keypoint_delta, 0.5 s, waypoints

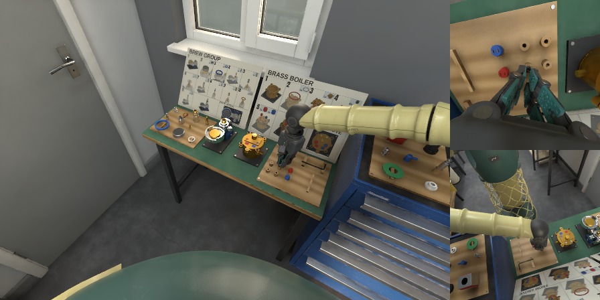R 246 687 563, -1 100 -1, -55 0 83, 9. Camera 1472, 0 74 67, 100 0 0

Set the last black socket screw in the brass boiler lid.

R500469500495501508505501493
